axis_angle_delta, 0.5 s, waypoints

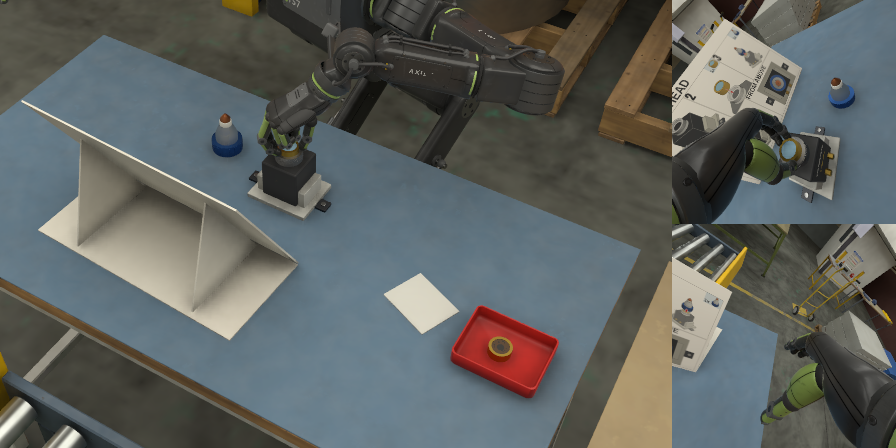R 581 -179 1192, 0 0 -100, 100 0 0, 96, tips 15 -12 123, 21 106 124, 4 106 125, -13 107 122, -28 104 102. L 391 244 980, 1 0 -100, -83 56 -1, 31, tips 15 -24 124, 23 -71 125, 6 -68 125, -10 -43 56, -22 -41 51. Base. Camera 1202 1122 2069, -50 -46 -73, -70 71 2

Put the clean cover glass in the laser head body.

right rotation: 0.50 -0.87 -0.08 0.1
left position: 0.0 0.0 -0.1; rotation: -0.08 0.04 1.00 0.8; gripper: 4.1; thumb: 0.0 0.8 0.0; index: 0.0 -0.8 0.0; middle: 0.0 -0.8 0.0; ring: 0.0 0.0 0.1; little: 0.1 0.1 0.1
base: 0.0 0.0 0.0
